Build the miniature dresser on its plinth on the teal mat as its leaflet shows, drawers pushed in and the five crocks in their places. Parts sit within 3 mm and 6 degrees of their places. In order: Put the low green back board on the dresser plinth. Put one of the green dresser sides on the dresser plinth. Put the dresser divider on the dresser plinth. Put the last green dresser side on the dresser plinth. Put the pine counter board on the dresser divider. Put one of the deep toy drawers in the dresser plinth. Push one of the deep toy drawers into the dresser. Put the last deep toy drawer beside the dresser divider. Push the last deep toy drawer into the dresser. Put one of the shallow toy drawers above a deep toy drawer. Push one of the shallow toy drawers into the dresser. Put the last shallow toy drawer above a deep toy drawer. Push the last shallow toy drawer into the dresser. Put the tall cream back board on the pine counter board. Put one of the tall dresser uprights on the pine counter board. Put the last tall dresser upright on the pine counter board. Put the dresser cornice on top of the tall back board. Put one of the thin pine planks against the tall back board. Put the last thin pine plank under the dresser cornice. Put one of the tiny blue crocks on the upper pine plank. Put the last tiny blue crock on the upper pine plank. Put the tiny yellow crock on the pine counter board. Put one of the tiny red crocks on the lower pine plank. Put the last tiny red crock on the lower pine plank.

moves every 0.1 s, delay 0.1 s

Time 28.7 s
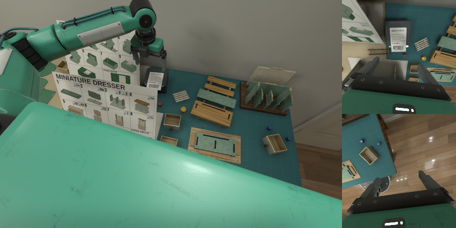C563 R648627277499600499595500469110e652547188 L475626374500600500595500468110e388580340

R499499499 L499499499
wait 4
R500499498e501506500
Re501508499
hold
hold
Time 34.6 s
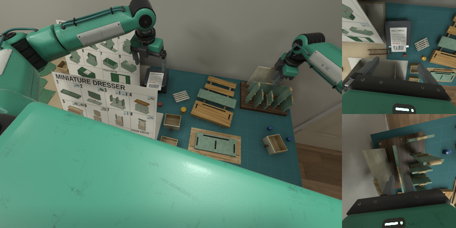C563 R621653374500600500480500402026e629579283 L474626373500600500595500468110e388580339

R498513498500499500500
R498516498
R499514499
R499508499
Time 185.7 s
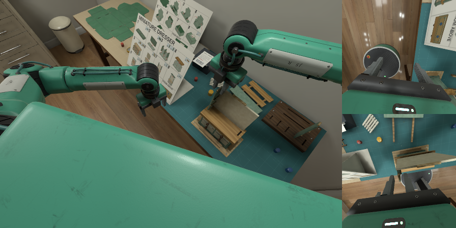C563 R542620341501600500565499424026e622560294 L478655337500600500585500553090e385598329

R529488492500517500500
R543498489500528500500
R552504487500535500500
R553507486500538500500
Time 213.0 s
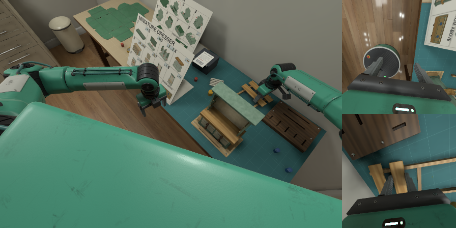C563 R616681369500600500415500447034e623590283 L477656337500600500585500553090e384598328

R499459498
R497447498500499500500
R496440497
R494437496500498500500
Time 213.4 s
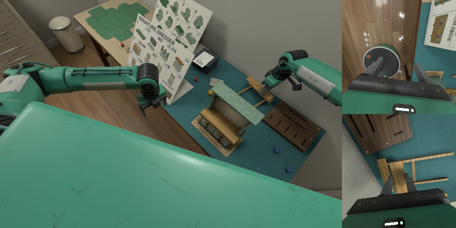C563 R615661369500600500415500447034e631579280 L477656337500600500585500553090e384598329

R491438495
R484440492500497501500e510471497
R475445487499496501500
R465453482499497500500
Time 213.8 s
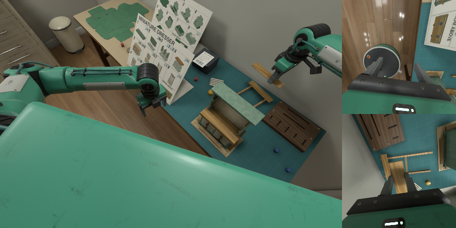C563 R608635365500600501418500443034e637567277 L477655337500600500585500553090e384598329

R455462479499497500500
R449472476500497500500
R446479475500497500500
R445483474499497501500
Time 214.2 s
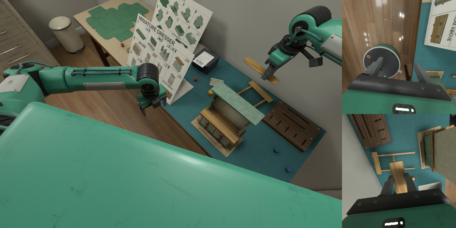C563 R587622356501600501421501439034e638562277 L477655337500600500585500553090e384598329

R444483474499497501500
R443483474500497500500
R444483474500497500500
R444483474
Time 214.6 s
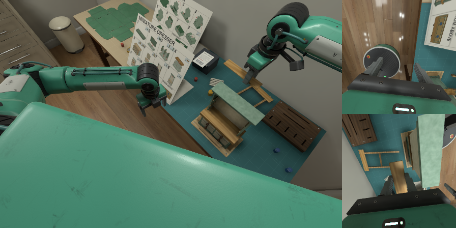C563 R563614344501600501423501436034e633560283 L478655337500600500585500553090e385598329

R445484474499498501500e478493524
R448485475
R453485477500498500500
R465489482
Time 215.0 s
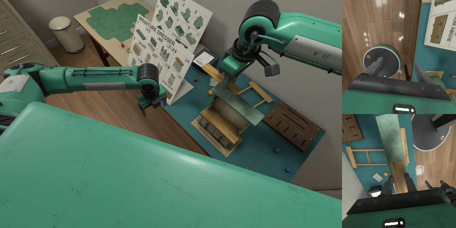C563 R538607333501600501425501433034e624557293 L478656337500600500585500553090e385598329

R477492488
R489496493
R497498497
R500499498500499501500
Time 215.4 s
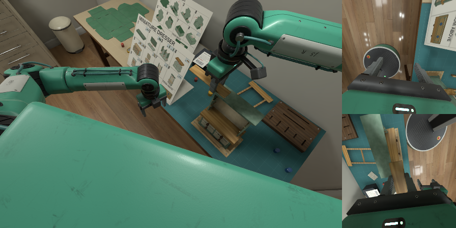C563 R534606331501600500425501433034e620556296 L478656337500600500585500553090e385598329

R501499499
hold
B499500500
B492496500
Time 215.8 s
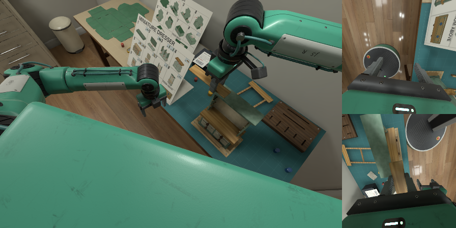C563 R534606331500600500426500433034e620557296 L478656337500600500585500553090e385598328

B479489499
B466482499
B458478499
B455477498
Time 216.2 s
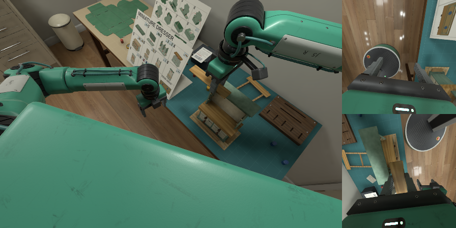C563 R534606330500600500426500433034e620556295 L478656336500600500585500553090e385598328

B458479498
B468483499
B482490500
hold
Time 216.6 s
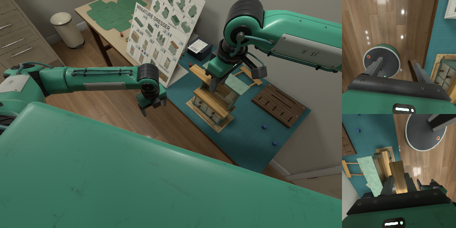C562 R534606332500600501426500433034e620557299 L478656339500600500585500553090e385598331

hold
hold
hold
hold
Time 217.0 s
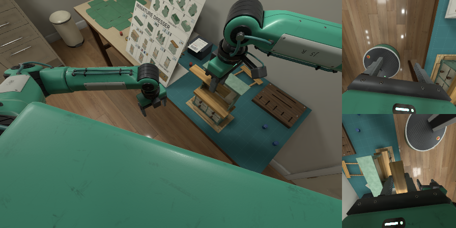C563 R534606331500600500426500433034e620557295 L478656337500600500585500553090e385598328

hold
hold
hold
hold
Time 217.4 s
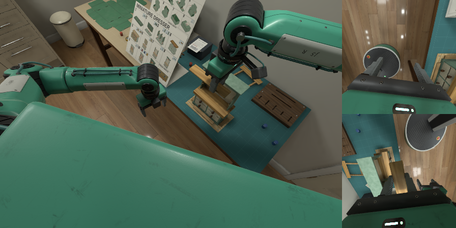C563 R534606331500600500426500433034e620557296 L478656337500600500585500553090e385598329

hold
R500508498 L509498497503501494460
R500520499 L519497497505502486460
R500532499 L527496498508503478460
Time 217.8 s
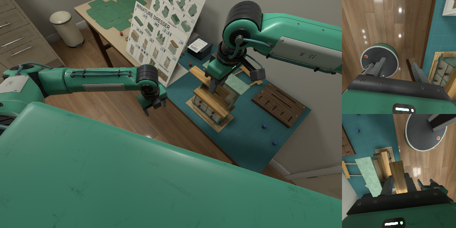C563 R534611331500600500426500433034e620559296 L482656337510599504585489551054e383598327

R500542499 L533494498511504472474
R500549499 L534493497513505468500
R500551499 L534491497515505466500
R500547499 L533490497516504465500
